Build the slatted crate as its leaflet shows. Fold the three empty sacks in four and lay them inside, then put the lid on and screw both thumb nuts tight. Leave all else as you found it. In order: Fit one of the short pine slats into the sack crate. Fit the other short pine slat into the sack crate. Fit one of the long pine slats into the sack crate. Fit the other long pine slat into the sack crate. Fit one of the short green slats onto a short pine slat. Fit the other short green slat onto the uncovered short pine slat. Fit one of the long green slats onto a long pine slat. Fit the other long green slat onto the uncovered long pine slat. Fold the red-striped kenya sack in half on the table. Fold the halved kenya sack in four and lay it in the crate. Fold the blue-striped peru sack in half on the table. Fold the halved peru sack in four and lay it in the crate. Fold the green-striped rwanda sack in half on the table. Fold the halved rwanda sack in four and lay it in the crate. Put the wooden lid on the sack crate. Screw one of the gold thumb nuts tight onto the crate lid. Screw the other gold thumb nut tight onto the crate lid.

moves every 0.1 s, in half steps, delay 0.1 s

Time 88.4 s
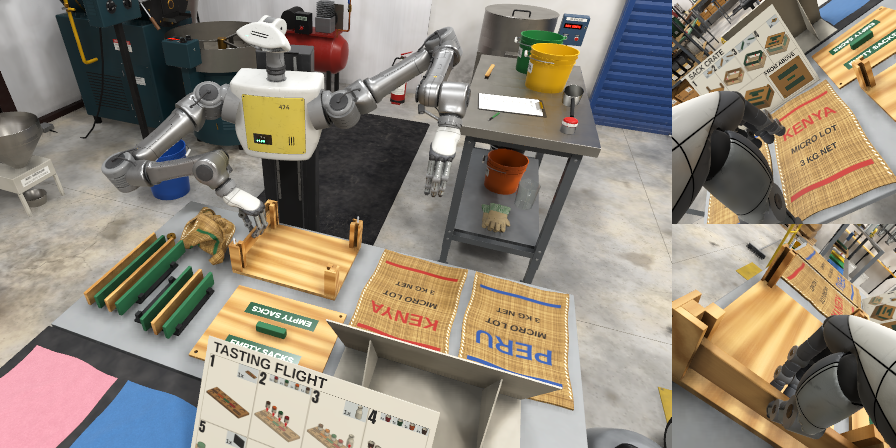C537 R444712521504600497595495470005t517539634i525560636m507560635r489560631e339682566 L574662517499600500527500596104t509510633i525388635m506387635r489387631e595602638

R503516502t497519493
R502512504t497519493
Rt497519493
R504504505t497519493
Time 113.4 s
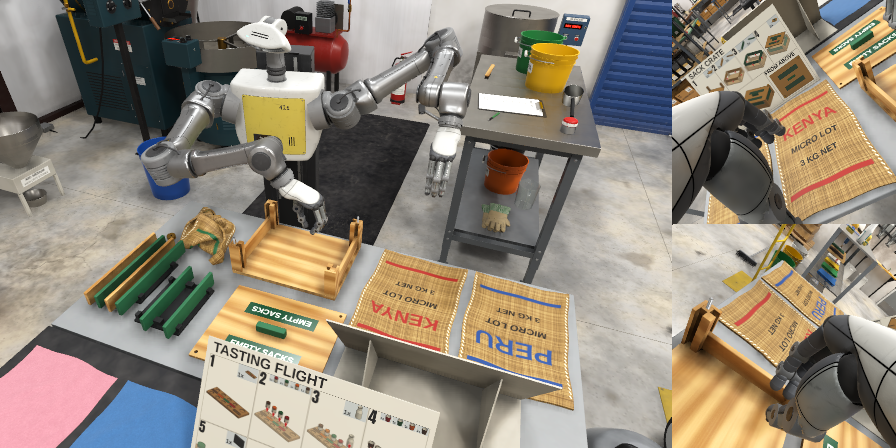C537 R488688497504600499595496470014t516536634i525566635m506566636r489566631e383658541 L574662517499600500527500596104t509510633i525388635m506387635r489387631e595603638

R393492511501500498500
R393492511
R391492510e427510529
R391492510500502500500e430506532
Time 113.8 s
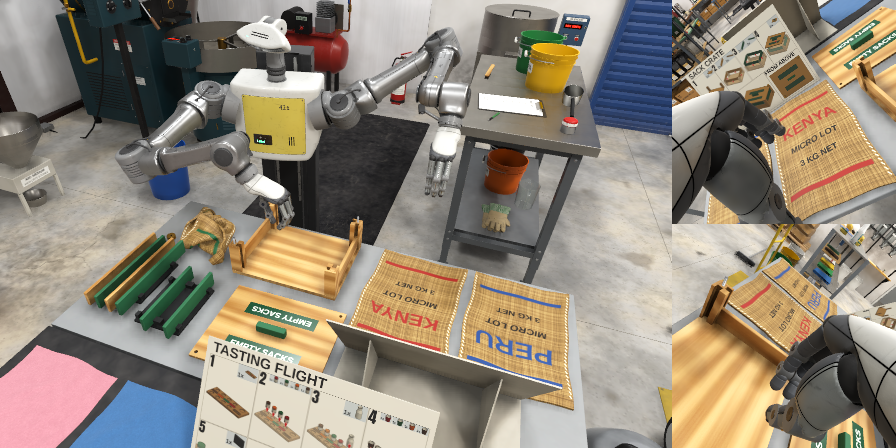C537 R466686499506600498595494470014t516535634i525566635m506566636r489566631e362660546 L574662517499600500527500596104t509510633i525388635m506387635r489387631e595603638

R393492511
R394492509
R394496506501502498500
R392500502
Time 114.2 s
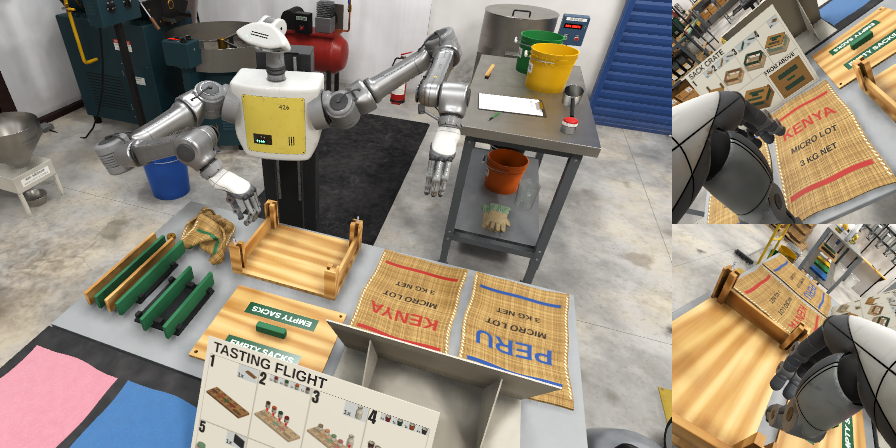C537 R440684501506600497595493469014t516535634i525566635m506566636r489566631e343660556 L574662517499600500527500596104t509510633i525388635m506387635r489387631e595602638

R391506497
R393512491501502498500
R396516488500502497500
R396518488
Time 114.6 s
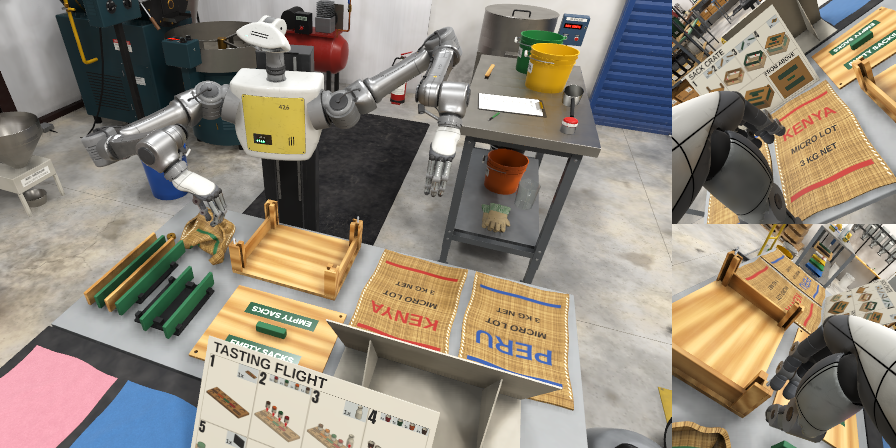C537 R417686500509600497594491468014t516535634i525566635m506566636r489566631e328661568 L574662517499600500527500596104t509510633i525388635m506387635r489387631e595602638

R396518488498502499500
R397516486500502497500e493516512
R397516486500502497500e498514506
R396518488498502499500e504516498
